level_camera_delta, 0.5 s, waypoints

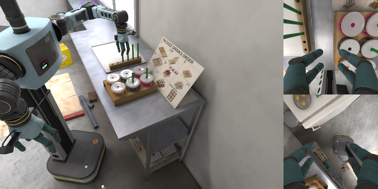R -328 510 284, 0 100 1, -100 0 5, 84, tips 18 -50 132, 19 50 131, -19 50 131, -19 -50 131. L -116 588 1001, 0 100 0, 45 0 -89, 34, tips 18 25 131, 19 -25 131, -19 -25 131, -19 25 131. Base. Camera 1698, 1 70 71, 100 -1 0

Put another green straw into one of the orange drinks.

R500500500500500500499i500500500m500500500r500500500 L461508631501499500501i500499500m500500500r500500500 B500500500
